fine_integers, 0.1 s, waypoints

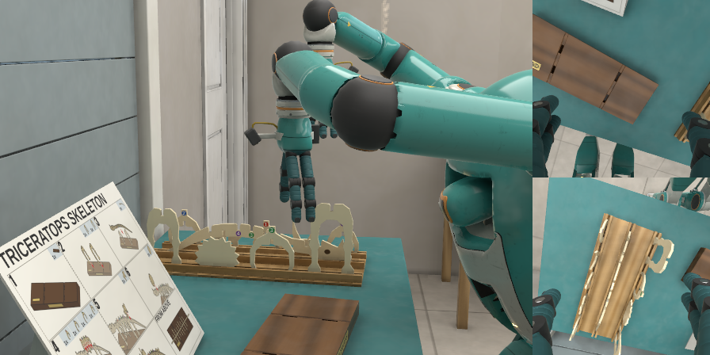R 306 -391 314, -1 1 -100, -1 100 1, 126, tips 0 -75 146, 12 74 147, -12 74 147. L 435 -59 225, 0 0 -100, 0 -100 0, 126, tips 0 75 145, 12 -74 147, -12 -74 147. Base. Camera 689 1082 485, -18 -97 -18, -98 18 0
30572,-39060,31426,154,-31356,-94,12610,0,-7488,14559,1152,7362,14675,-1151,7362,14675,43530,-5870,22479,31414,-5,-15,12610,0,7513,14545,1152,-7406,14654,-1151,-7406,14654,0,0,0

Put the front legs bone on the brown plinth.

30854,-38866,31062,239,-31401,-174,12610,0,-7487,14559,1152,7360,14675,-1151,7360,14675,43531,-5876,22535,31414,-3,-6,12610,0,7513,14545,1151,-7406,14654,-1152,-7407,14654,45,-57,-5
